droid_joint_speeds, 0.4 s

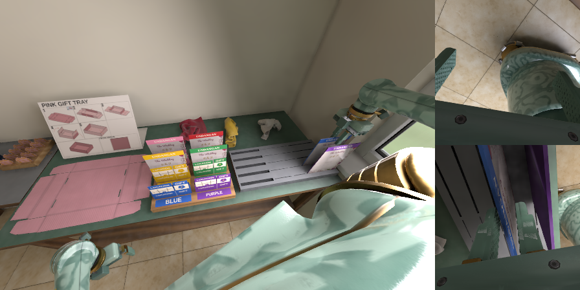R joints 102 109 -108 82 118 -94 -67, 211 -697 992, 0 1 -100, -93 37 0, 20. L joints 1 5 -1 95 42 -111 38, 346 264 736, 0 0 -100, 0 -100 0, 110. Torso joints 397. Base. Head -32 48. Camera 113 -42 1433, 57 -35 -74, -53 -85 0

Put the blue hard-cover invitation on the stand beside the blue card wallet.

[0.00, -0.01, -0.02, -0.01, 0.00, 0.02, -0.01, 1.00, 0.00, 0.00, 0.00, 0.00, 0.00, 0.00, 0.00, 0.00, 0.000, 0.000, 0.000, 0.000, 0.00, 0.00]
